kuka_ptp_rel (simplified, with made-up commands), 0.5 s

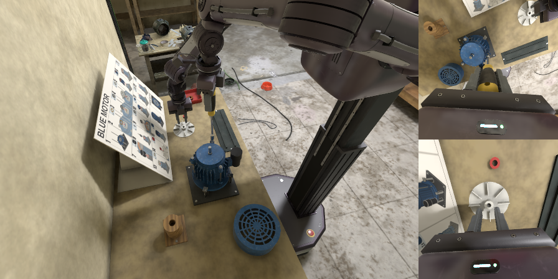R joints 75 36 -122 58 -48 9 30, 534 -337 65, 1 0 -100, -100 1 -1, 26. L joints 111 0 -107 87 -73 22 150, 452 -67 368, 1 -1 -100, -45 -89 1, 33. Torso joints 911. Base. Camera 577 473 821, -14 -65 -75, -97 25 -3

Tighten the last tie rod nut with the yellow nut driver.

R: PTP_REL {A1 0.03, A2 0.03, A3 -0.01, A4 -0.05, A5 -0.02, A6 0.10, A7 -0.06}
L: PTP_REL {A1 1.95, A2 -1.03, A3 -3.71, A4 0.82, A5 4.59, A6 2.11, A7 -21.46}
L: GRIP(0.0)
